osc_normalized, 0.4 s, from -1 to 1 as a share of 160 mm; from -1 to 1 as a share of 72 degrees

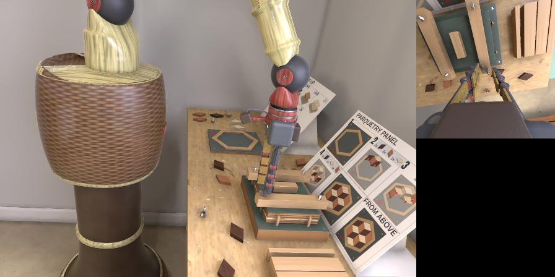R 506 -285 139, 0 -1 -100, -7 -100 1, 32. Base. Camera 326 -933 556, 3 90 -43, 99 2 10

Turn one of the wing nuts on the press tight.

[0.002, -0.002, -0.095, 0.001, 0.001, 0.148, 0.52, 0.000, 0.000, 0.000]
